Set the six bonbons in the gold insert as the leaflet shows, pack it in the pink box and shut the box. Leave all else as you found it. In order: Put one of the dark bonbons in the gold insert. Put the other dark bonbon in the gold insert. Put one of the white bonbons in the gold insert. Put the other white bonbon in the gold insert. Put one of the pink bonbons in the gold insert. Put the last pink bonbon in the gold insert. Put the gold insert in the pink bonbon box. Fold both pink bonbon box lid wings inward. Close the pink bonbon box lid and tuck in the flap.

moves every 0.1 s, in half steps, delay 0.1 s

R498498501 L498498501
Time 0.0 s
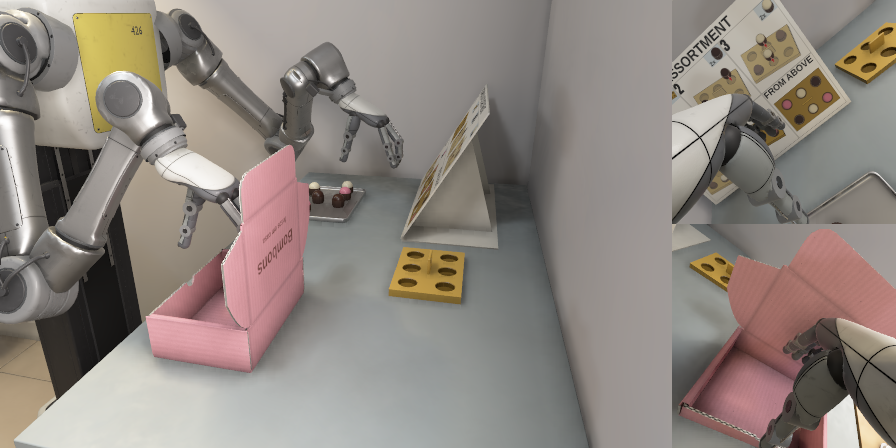C522 R457577424500600500594500466104t509490633i525612635m507613635r489613631e380595426 L518575533500600500406500534104t509510633i525388635m506387635r489387631e466580604

R498484501e498482465
R500476500e500470446
Re501478462
hold
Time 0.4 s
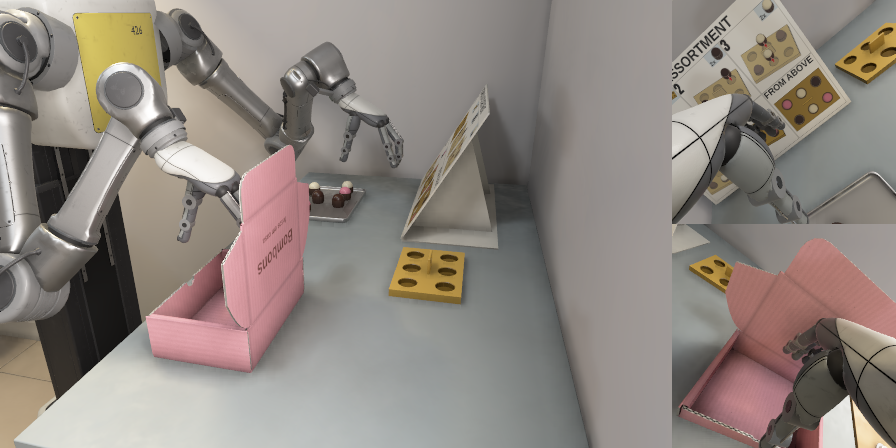C522 R457575424500600500594500466104t509490633i525612635m507613635r489613631e380592420 L518575533500600500406500534104t509510633i525388635m506387635r489387631e466580604

hold
hold
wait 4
R498496501
R498488501e502490499 L498490501e500492500
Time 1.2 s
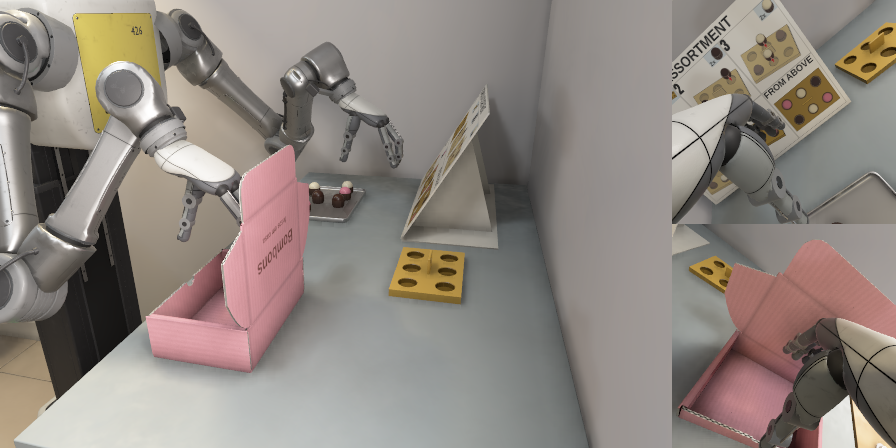C522 R457574424500600500594500466104t509490633i525612635m507613635r489613631e380591419 L518575533500600500406500534104t509510633i525388635m506387635r489387631e466580604

R498476501e502476499 L498476501e500478500
R498462501e500462500 L498462501e500464500
R498452501e504454498 L498452501e502456499
R498442501e510448493 L498442501e507450496
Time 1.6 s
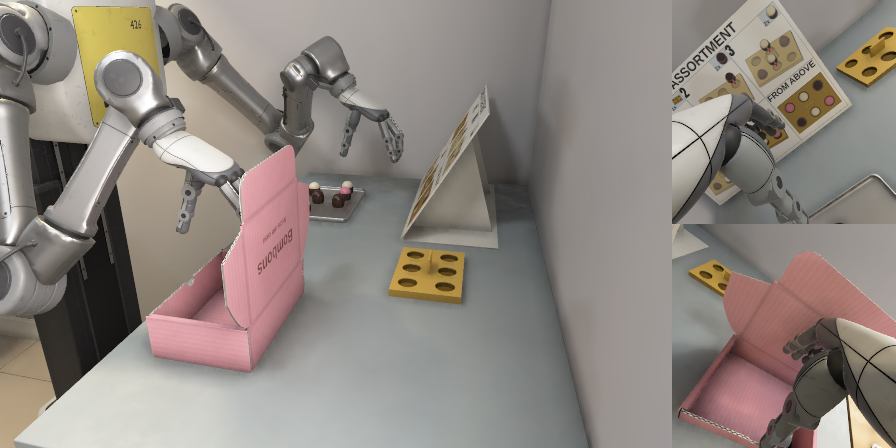C522 R457570424500600500594500466104t509490633i525612635m507613635r489613631e381587418 L519571533500600500406500534104t509510633i525388635m506387635r489387631e466576604

R498444501e509448491 L498444501e507450496
R497450499e503452496 L498450501e504454498
R497456499e501458502 L498456501e499456498
R498458501e500458504 L498456501e499456498
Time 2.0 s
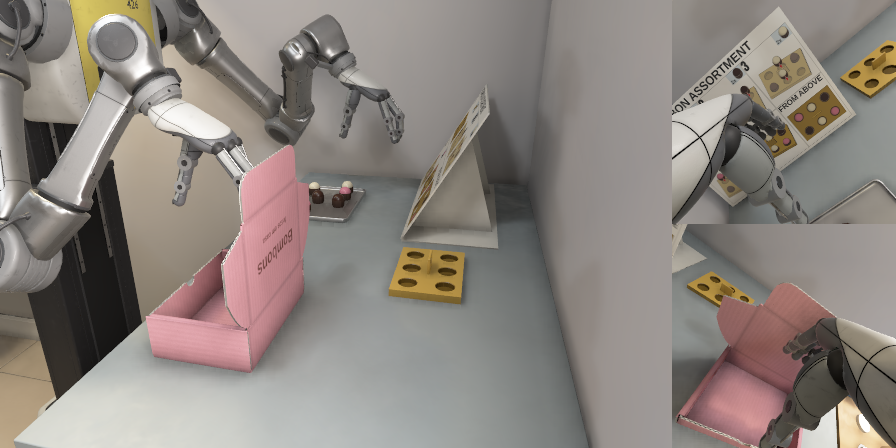C522 R457559424500600500594500466104t509490633i525612635m507613635r489613631e382577417 L519560533500600500406500534104t509510633i525388635m506387635r489387631e467566603

R498456501e500456500 L498454501e502454499
R498454501e501454497 L498452501e502454499
R498454501e503456501 L497454499e502456499
R498456501e502458504 L497456499e499456498
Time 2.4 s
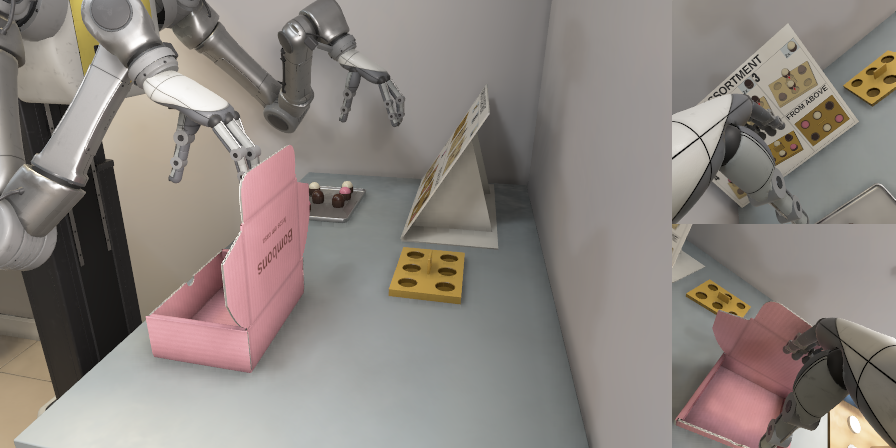C522 R457550424500600500594500466104t509490633i525612635m507613635r489613631e382568417 L519551533500600500406500534104t509510633i525388635m506387635r489387631e467557603

R498458501e500458504 L498458501e498458501
R498462501e493460504 L499462503e495458503
R496476502e490470503 L498476501e495470503
hold
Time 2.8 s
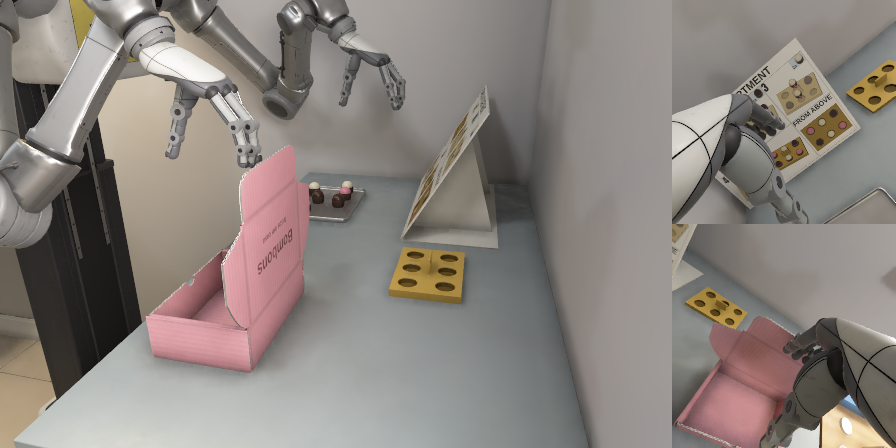C522 R457542424500600500594500466104t509490633i525612635m507613635r489613631e381559418 L519543533500600500406500534104t509510633i525388635m506387635r489387631e466548604

R498496501 L496498502
hold
hold
hold
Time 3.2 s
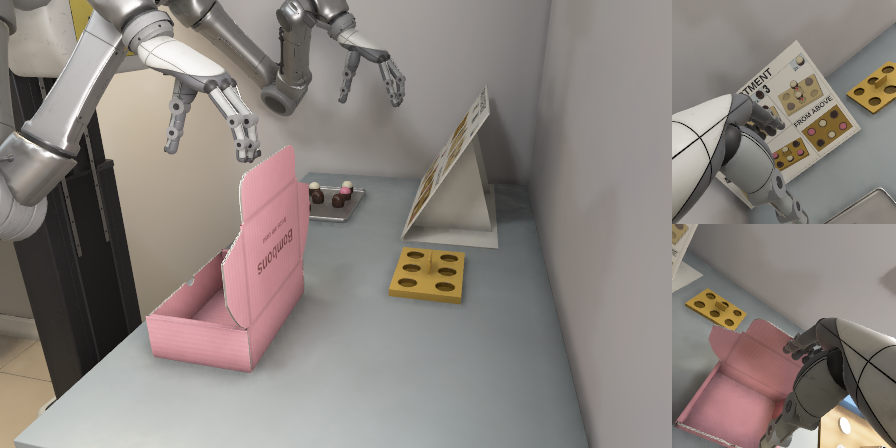C522 R457541424500600500594500466104t509490633i525612635m507613635r489613631e380557418 L518542533500600500406500534104t509510633i525388635m506387635r489387631e466546604

B500498500
B500489500
B500475500
B500460500
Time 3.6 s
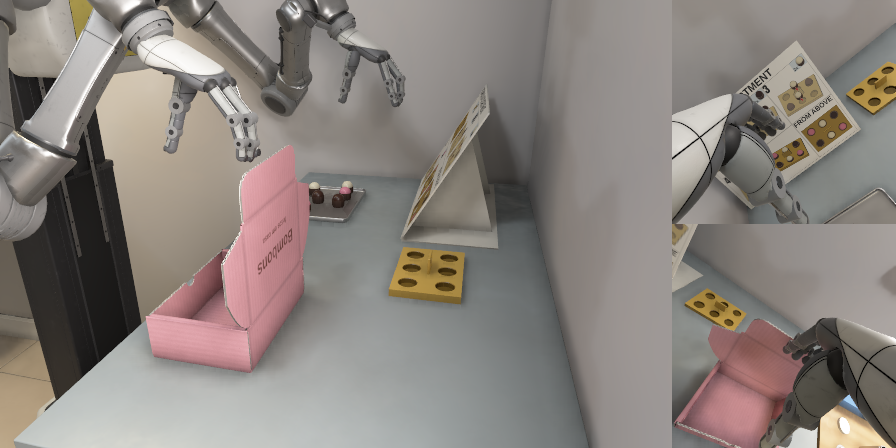C522 R457540423500600500594500466104t509490633i525612635m507613635r489613631e380557417 L518542532500600500406500534104t509510633i525388635m506387635r489387631e465546602

B500449500
B500442500
B500440500
B500444500
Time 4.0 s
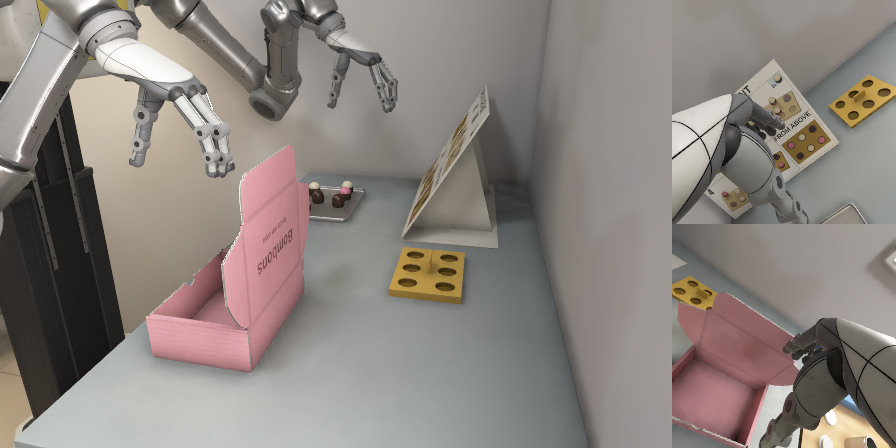C522 R450541403500600500594500466104t509490633i525612635m507613635r489613631e373557398 L511542513500600500406500534104t509510633i525388635m506387635r489387631e459546584

B500452500
B500465500
B500480500
B503490502
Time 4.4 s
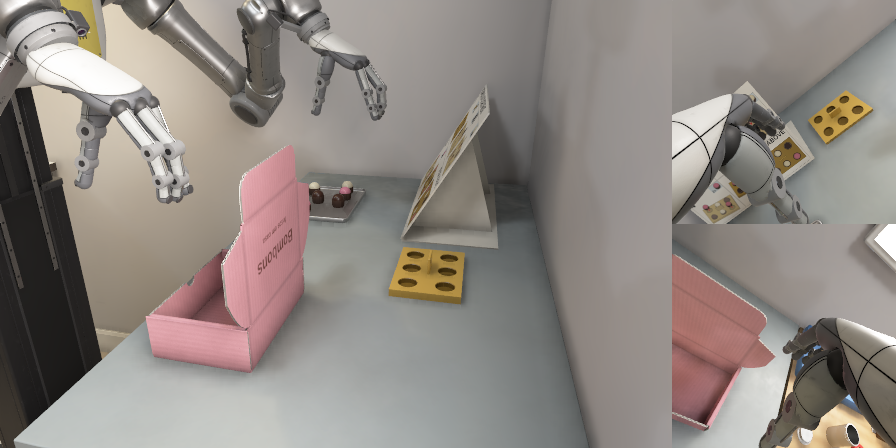C522 R443541383500600501594500466104t509490633i525612635m507613635r489613631e366557378 L504541492500600501406500534104t509510633i525388635m506387635r489387631e451546564

B511486508
L502500504 B522474515
B529464520
B530462520
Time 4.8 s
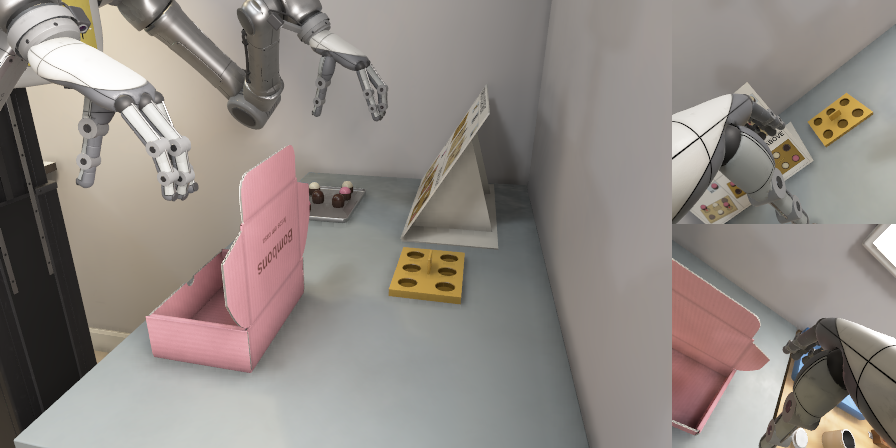C522 R449539380500600499595500469104t509490633i525612635m507613635r489613631e374557368 L507542491500600499405500531104t509510633i525388635m506387635r489387631e453546556

B527466518
B518477513
hold
hold
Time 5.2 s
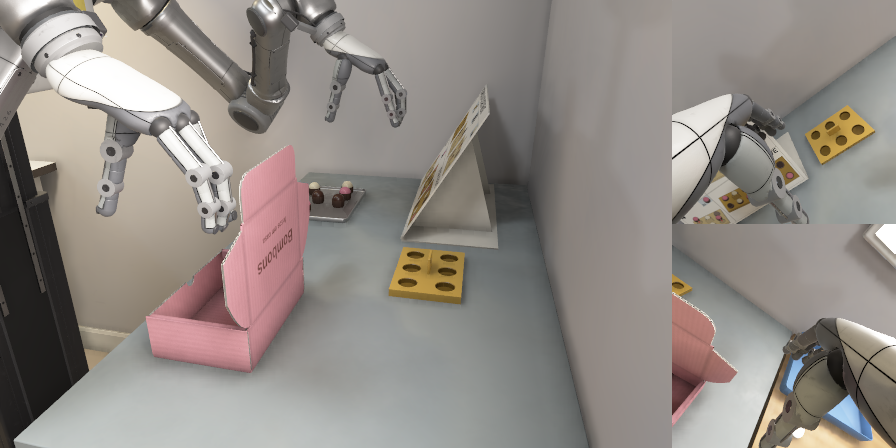C522 R459541366500600501596501473104t509490633i525612635m507613635r489613631e383557357 L512542479500600501404499527104t509510633i525388635m506387635r489387631e454546548

hold
hold
hold
hold
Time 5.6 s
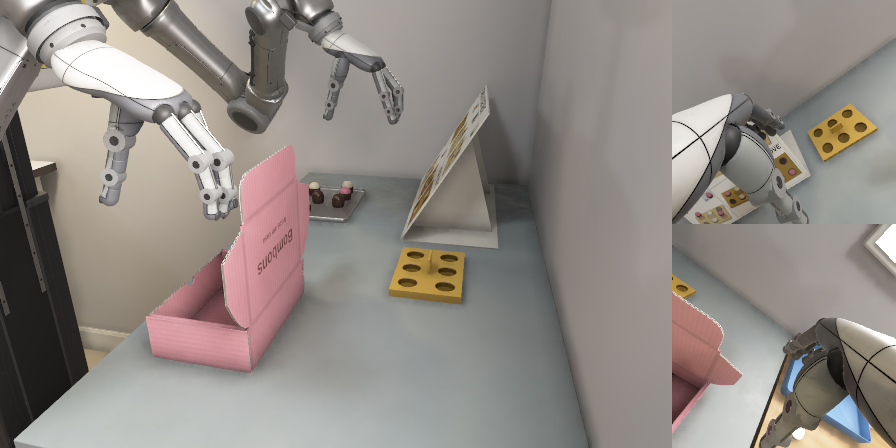C522 R458540369500600500596500473104t509490633i525612635m507613635r489613631e383557357 L511541482500600500404500527104t509510633i525388635m506387635r489387631e454546548

hold
hold
hold
hold
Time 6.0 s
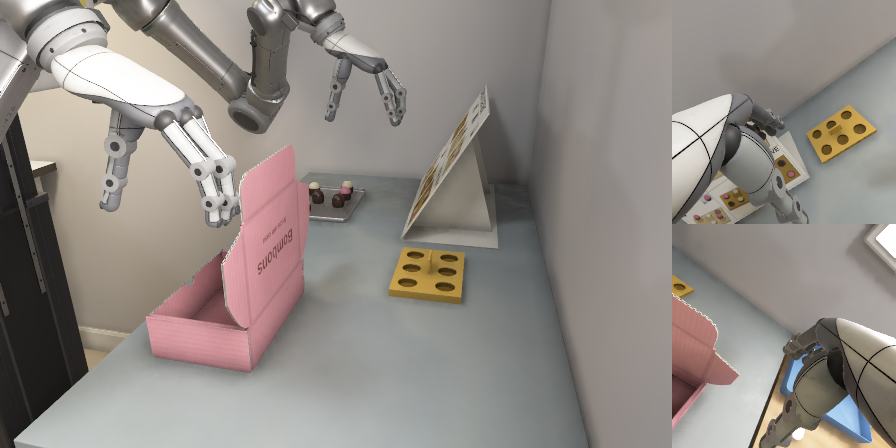C522 R459540368500600500596500473104t509490633i525612635m507613635r489613631e383557357 L512542481500600500404500527104t509510633i525388635m506387635r489387631e454546548

hold
hold
Lr499514501
Lr498542493
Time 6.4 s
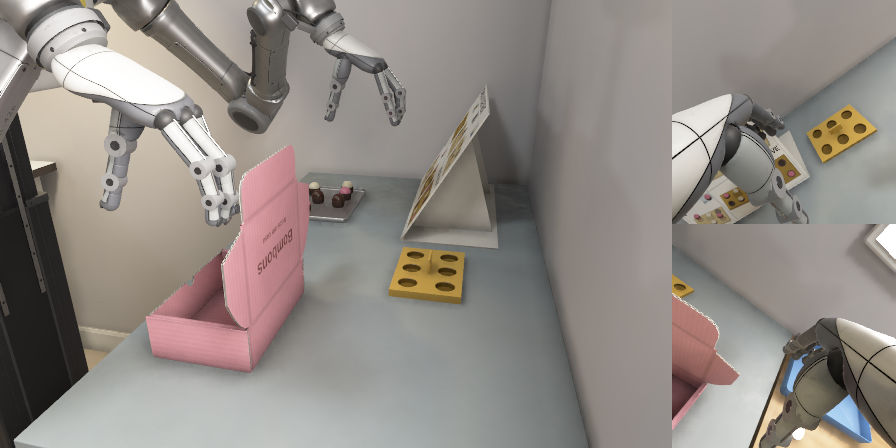C522 R459540368500600500596500473104t509490633i525612635m507613635r489613631e383557357 L512542481500600500404500527104t509510633i525388635m506387635r489387631e454546548

Li501500500r500564464
Lr501550446
Lr502524455
Lr501505479
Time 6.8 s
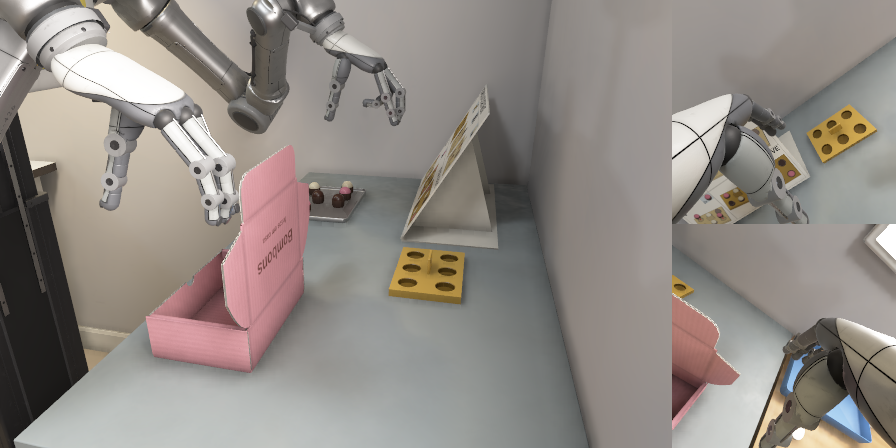C522 R459540368500600500596500473104t509490633i525612635m507613635r489613631e383557357 L512542481500600500404500527104t509510633i526388635m506387635r488455587e454546548

Lr501501493
Lt500497501i500501501m500501500r500500494
L500510517500506500500t501494501i500505501m500504500r500499496
L503526540500516500500t501491501i500508501m500508500
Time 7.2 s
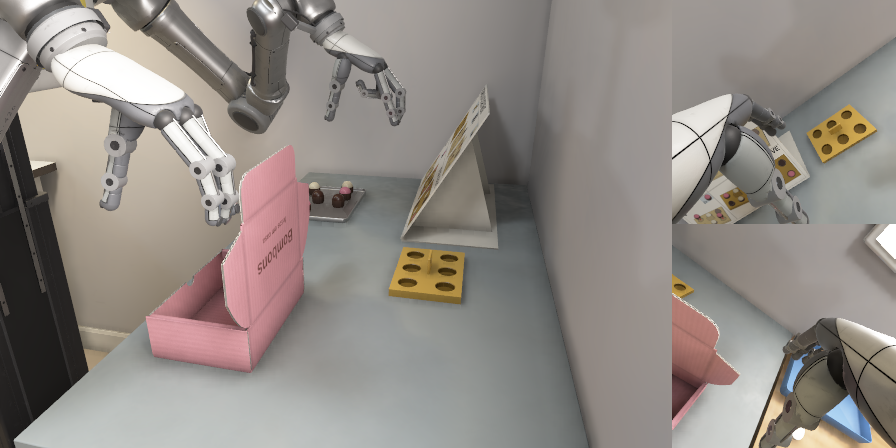C522 R459540368500600500596500473104t509490633i525612635m507613635r489613631e383557357 L512542481500600500404500527104t509510633i526388635m506388635r489457574e454546548

L507546566499528498500t502490500i500509500m500510500
L510558584497534499500t502491499m500510500
L509566593497538499500t501491500m500510500
L508568594497540497500t501491500i500503499m500511500
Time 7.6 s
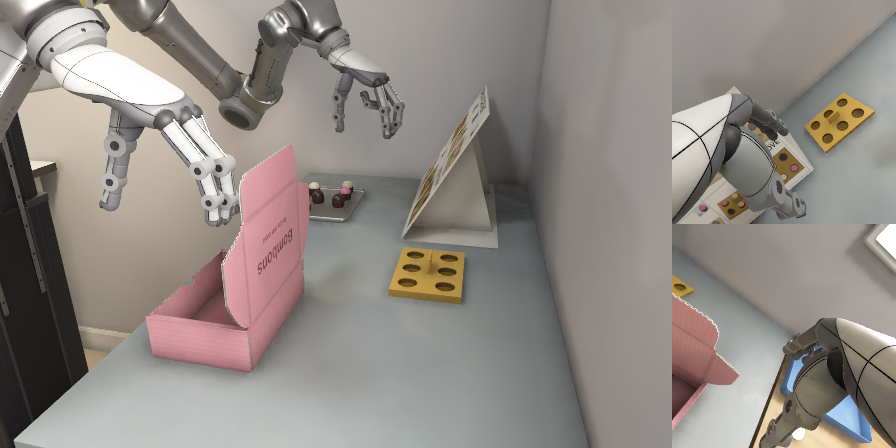C522 R459540368500600500596500473104t509490633i525612635m507613635r489613631e383557357 L514550493500600500410500543082t511497634i526400637m506398635r489456572e444546562

L499568589497540497500t502490500i500507499m500511500
L487570587499538496500t502490500i500510500m500511500
L476574585499538498500t502490500i500510500m500511500
L466574581497538499500t501491500i500510500m500511500
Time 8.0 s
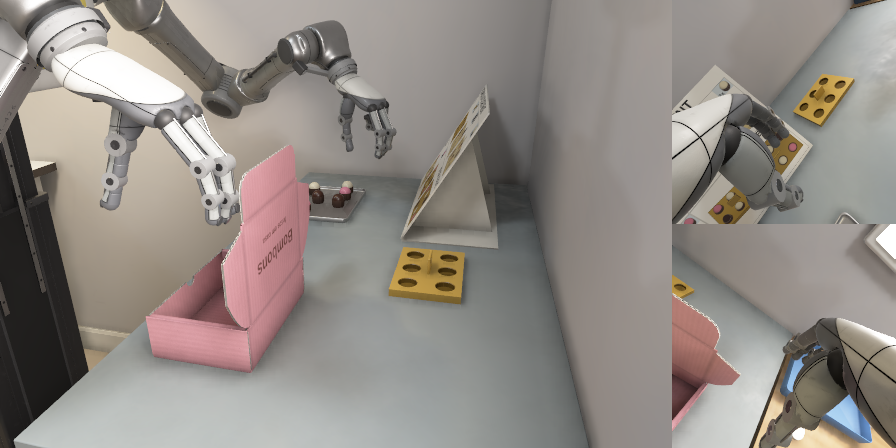C522 R459540368500600500596500473104t509490633i525612635m507613635r489613631e383557357 L514565511501600499425502567060t513485634i526407635m506412635r489456572e430542580

L460572577497540499500t501493500i500510500m500505500e443472551
L457568571499540498500t500498500m500504500
L462562567499530498500t500498500i500505500
L468556565500518500500t499500500i500501500
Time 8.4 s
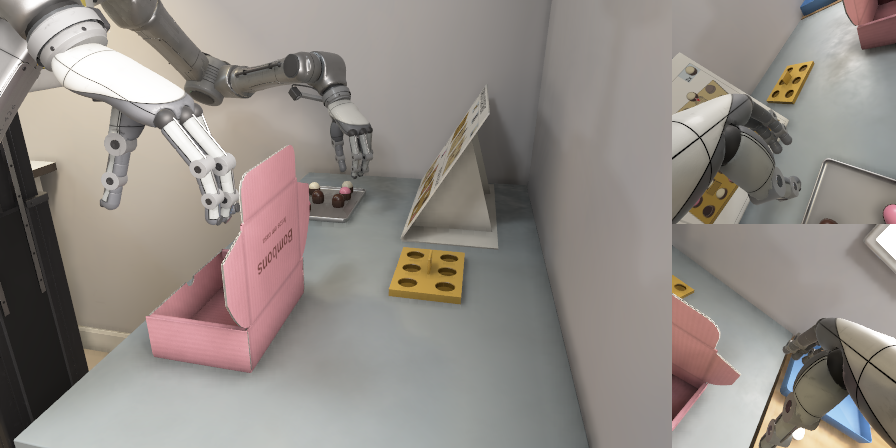C522 R459540368500600500596500473104t509490633i525612635m507613635r489613631e383557357 L506580527502600497447503585040t514477634i526419636m506422635r489456572e417536592

L476546559500508500500t500493499i500504499m500504499r500500498
L483534550500504500500t500499500i500503500m501500500r500501500
L491520532t500497500i500503500m500501500r500500499
L494508513t500502500i500500501m500498500r500500501
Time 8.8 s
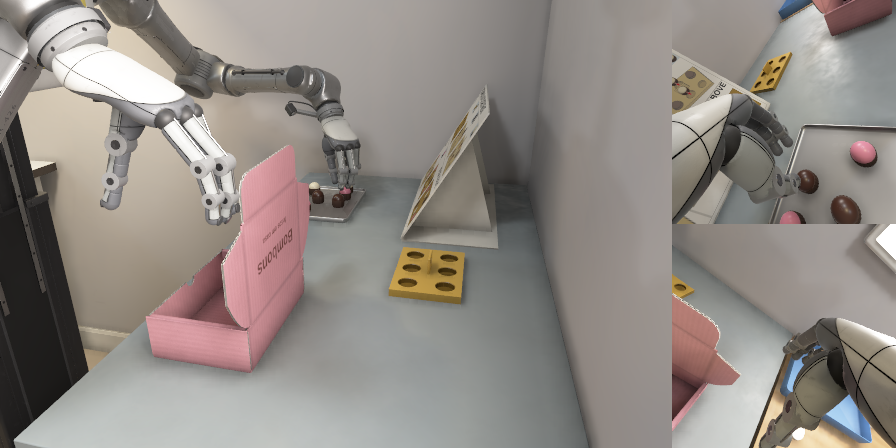C522 R459540368500600500596500473104t509490633i525612635m507613635r489613631e383557357 L502590539502600496455504589033t515473634i526423635m507425635r489457571e411533596

Lm500499500
Lt500502500
Li500500499
hold
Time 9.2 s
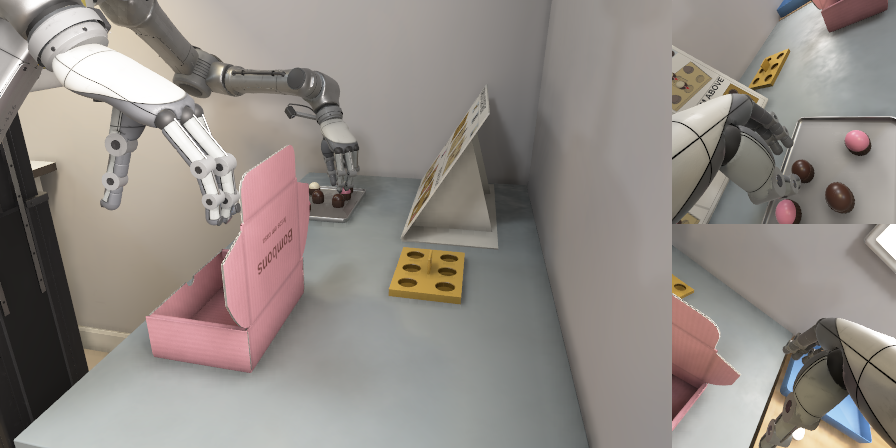C522 R459540368500600500596500473104t509490633i525612635m507613635r489613631e383557357 L501592541502600497455504589035t514475634i526423636m507424635r489457571e410533596

L497496499
L497494497
hold
hold
hold
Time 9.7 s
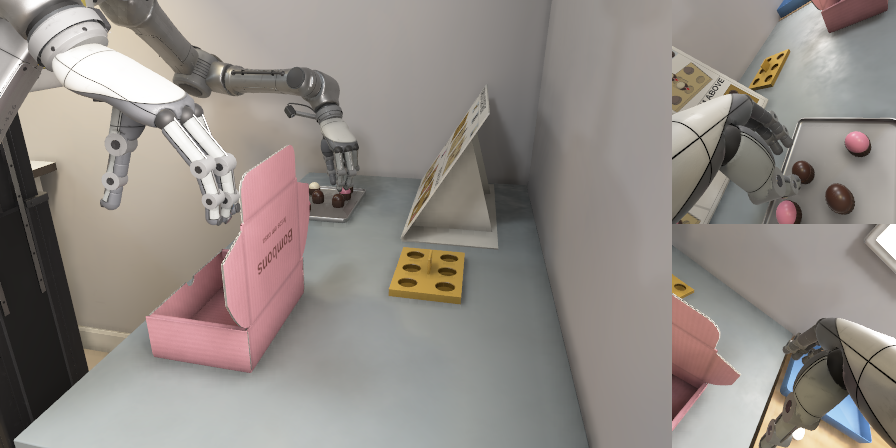C522 R459540368500600500596500473104t509490633i525612635m507613635r489613631e383557357 L501591541502600497455504589036t514475634i526423635m507424635r489457571e410533596

L497516499
L498534501
L498540501
L499536498t500499500m500501500
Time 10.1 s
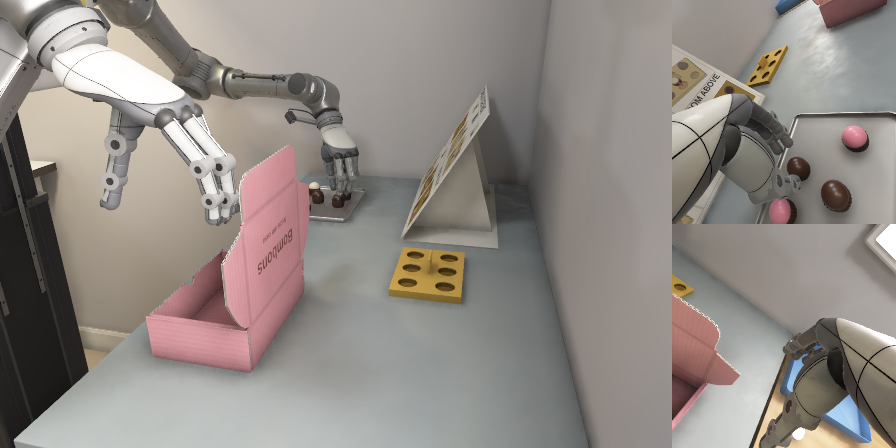C522 R459540368500600500596500473104t509490633i525612635m507613635r489613631e383557357 L501596541501600497455504589036t514475634i526423635m507424635r489457571e410534595

L497528499t501496500i500504500m500505500
L497518499
Lt501496500i500504500m500505500
Lt500497500i500504500m500505500
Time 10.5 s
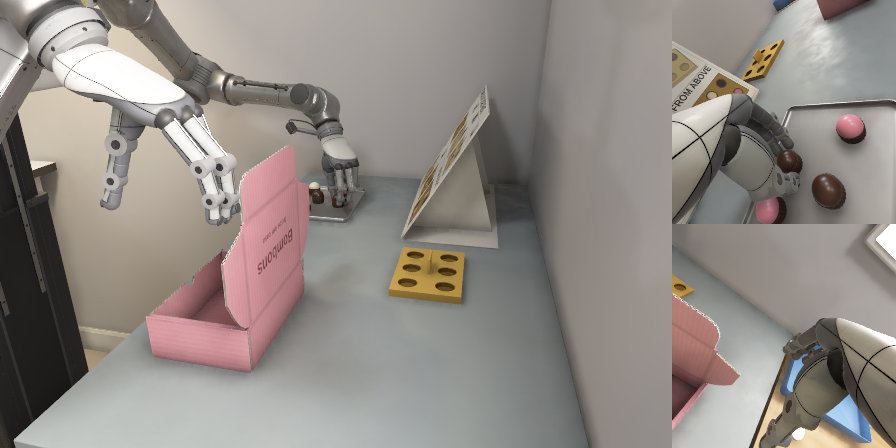C522 R459540368500600500596500473104t509490633i525612635m507613635r489613631e383557357 L501601541502600497455504589027t515471634i526427635m507429635r489457571e410537593

Lt500497500i500504500m500505500
L497498499t500502500i500504500m500499500
Li500504500m500499500
Lt500496499i499500500m500503499r500500499
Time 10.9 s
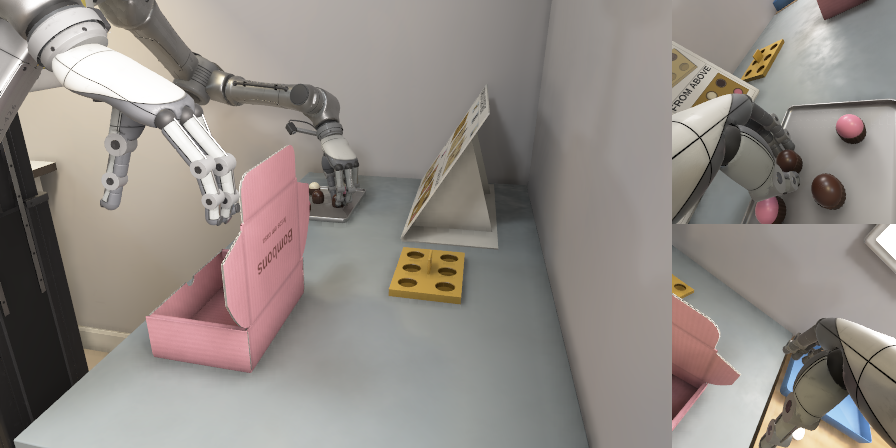C522 R459540368500600500596500473104t509490633i525612635m507613635r489613631e383557357 L501601541502600497455504589026t515472634i526431635m507430635r489457571e410537593

Lt501489498i499501499m500506498r500500497
Lt501492499i500499500m500504499
L497494499t500494499i500502499r500500497
L497470499t500494499i500503499m500504499r500500497
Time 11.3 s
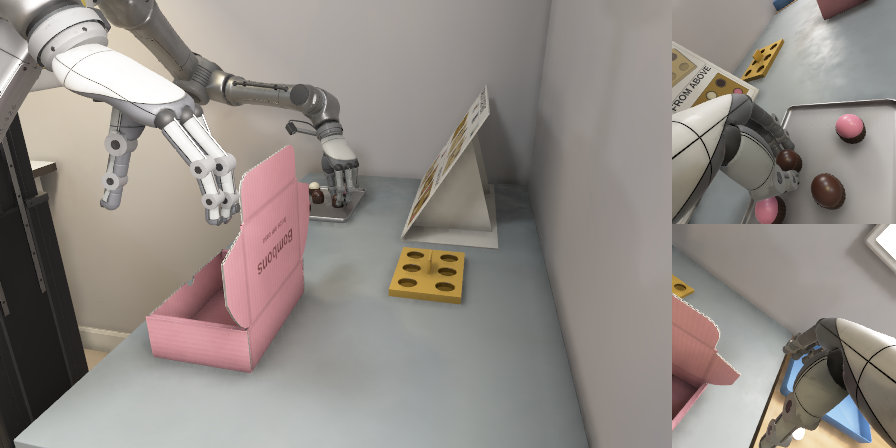C522 R459540368500600500596500473104t509490633i525612635m507613635r489613631e383557357 L501601541502600497455504589023t515470634i525430635m507431635r489457569e410537593

L499442496t500493498r500500497
L504424488t500492498m499505498r500500497e512480513
L510422472t501491498i499503499r500499497
L523442439500494500500t501490498i499504499m500506498r500499497
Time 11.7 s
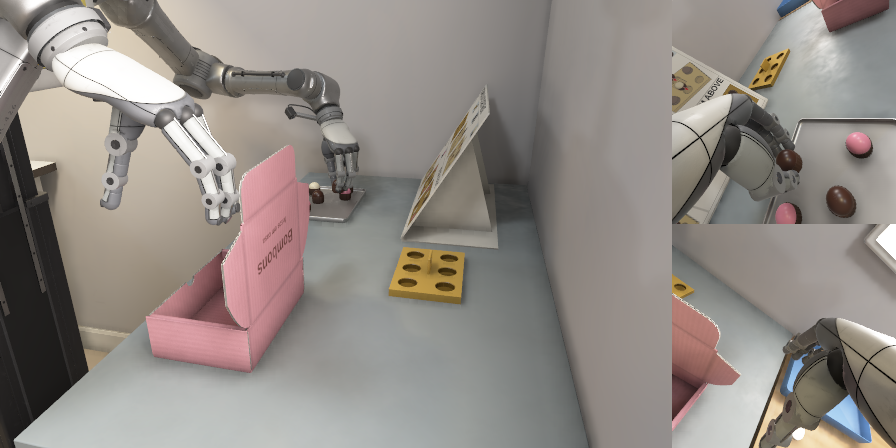C522 R459540368500600500596500473104t509490633i525612635m507613635r489613631e383557357 L502590539502600497455504589023t515470634i526430635m507432635r489456565e410533596

L533468411500488500500t501490498m500506498r500499497
L540488396500486500500t501489498i500505499
L541496393500486500500t500489498r500499498
L542498390500488500500t500489497
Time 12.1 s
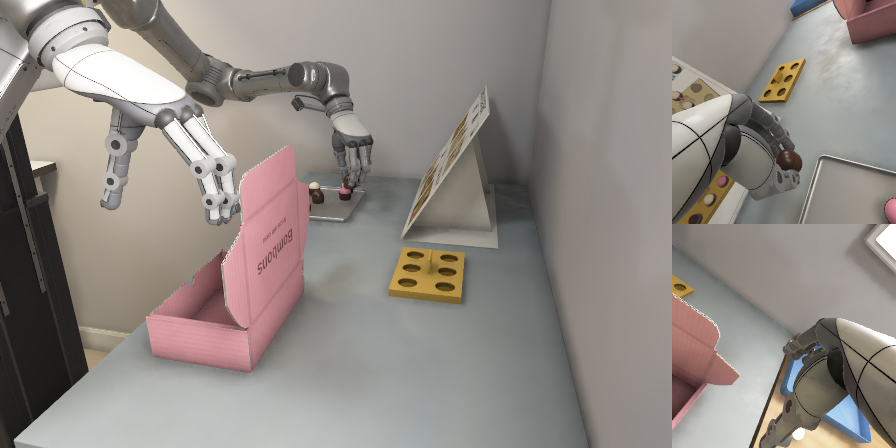C522 R459540368500600500596500473104t509490633i525612635m507613635r489613631e383557357 L509584522501600497448503585022t515470634i526431635m507432635r489455561e420537590

L540498391499488498500t500489497r500498499e556550415
L540496391499488498500t500489497i499504499
L539498392499486498500t500490498
L541498393501486497500t500490498
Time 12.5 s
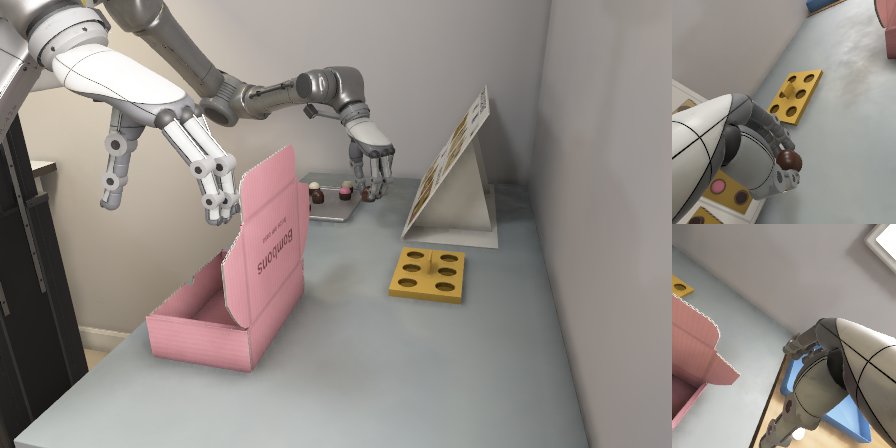C522 R459540368500600500596500473104t509490633i525612635m507613635r489613631e383557357 L518584499501600497441503580022t515469634i526431635m507432635r489453560e432547573

L541498393501488497500t500490498
L541498393499488498500t500489497
L539498394499488498500t500489497
L539498394499488498500t500489497
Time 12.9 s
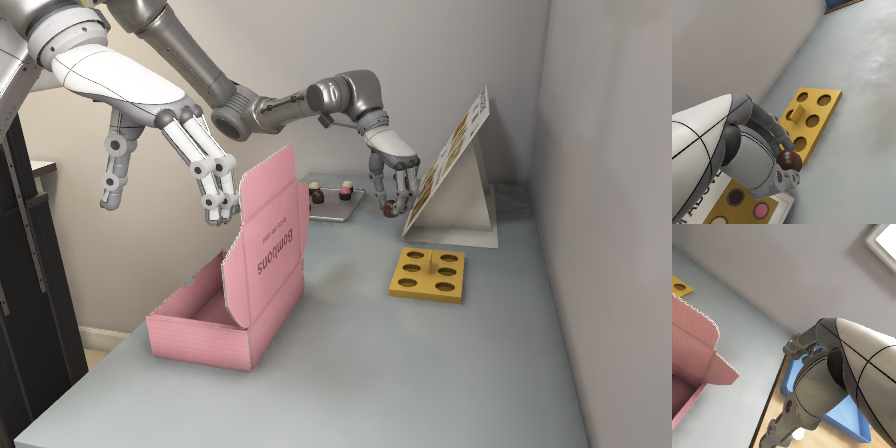C522 R459540368500600500596500473104t509490633i525612635m507613635r489613631e383557357 L527584477501600497433503575022t515469634i526431635m507432635r489453560e443552554

L541498393499488498500t500490497
L541500393499486498500t500490497
L540502396501484497500t500490498
L539510403t500490498
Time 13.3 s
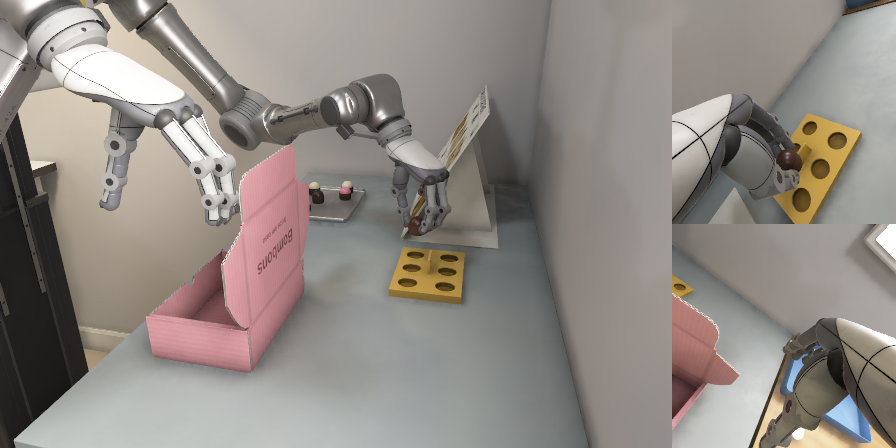C522 R459540368500600500596500473104t509490633i525612635m507613635r489613631e383557357 L537584452501600498426502567022t515469634i526431635m507432635r489453560e454551528

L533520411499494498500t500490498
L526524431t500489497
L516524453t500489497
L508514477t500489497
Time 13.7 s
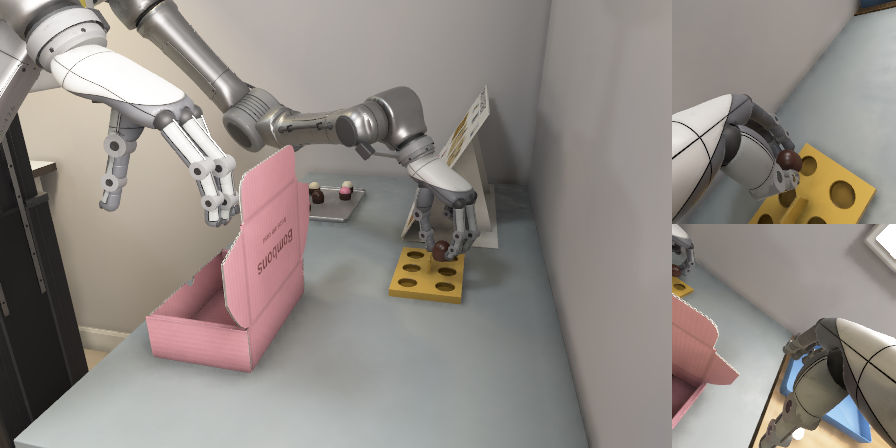C522 R459540368500600500596500473104t509490633i525612635m507613635r489613631e383557357 L543588438501600498424502565022t515469634i526431635m507432635r489453560e458548515

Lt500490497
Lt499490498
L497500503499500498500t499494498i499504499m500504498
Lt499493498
